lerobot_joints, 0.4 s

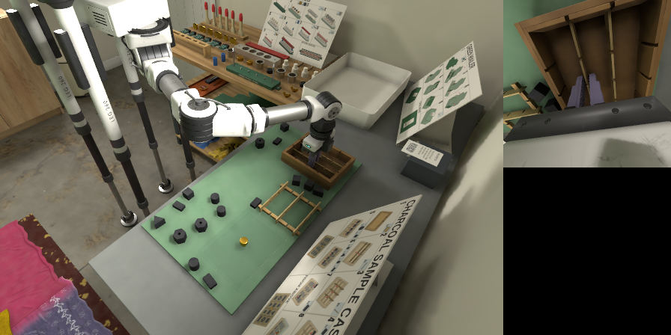R joints 31 90 -95 89 -90 85 -113, 787 132 833, 0 0 -100, 16 99 0, 11. Torso joints 612. Base. Camera 995 -563 1526, -38 58 -72, 82 56 2
{"j1.pos": 30.8, "j2.pos": 89.7, "j3.pos": -94.8, "j4.pos": 88.8, "j5.pos": -90.3, "j6.pos": 85.1, "j7.pos": -112.5, "grip.pos": 10, "t1.pos": 611.7, "forward.pos": 0.0, "left.pos": 0.0, "turn_left.pos": 0.0}

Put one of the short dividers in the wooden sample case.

{"j1.pos": 30.9, "j2.pos": 90.4, "j3.pos": -94.1, "j4.pos": 89.1, "j5.pos": -89.5, "j6.pos": 85.8, "j7.pos": -112.5, "grip.pos": 12, "t1.pos": 611.7, "forward.pos": -0.1, "left.pos": 0.0, "turn_left.pos": 0.0}
